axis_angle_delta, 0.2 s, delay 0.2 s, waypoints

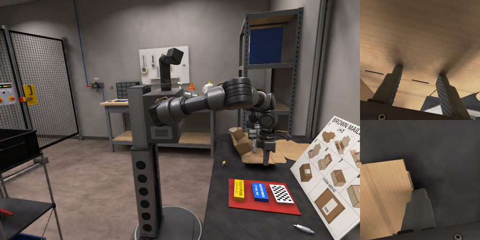R 556 -262 43, 0 -1 -100, -5 -100 1, 0. L 583 -59 18, -2 -58 -81, 100 -4 1, 51. Base. Camera 282 -1149 476, -13 96 -24, 99 13 -5

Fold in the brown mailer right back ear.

right position: 0.3 1.9 2.3; rotation: 0.98 0.02 -0.20 1.0; gripper: 0.0
left position: -0.1 -0.1 -1.4; rotation: 0.99 -0.08 -0.11 0.7; gripper: 5.1
base: 0.0 0.0 0.0
